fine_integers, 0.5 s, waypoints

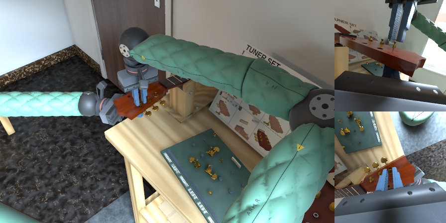R 676 117 1038, 0 0 -100, -83 55 0, 14. L 676 128 973, 6 -98 16, -100 -7 0, 0. Base. Camera 73 -295 1719, 62 33 -71, 46 -89 -1
67591,11715,103806,14872,-27658,-27,1364,67629,12752,97315,11327,-10625,13342,0,0,0,0

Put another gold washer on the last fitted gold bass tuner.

67593,11807,103047,14874,-27661,-35,1174,67593,12693,97615,11221,-10529,13401,0,-2,-5,2
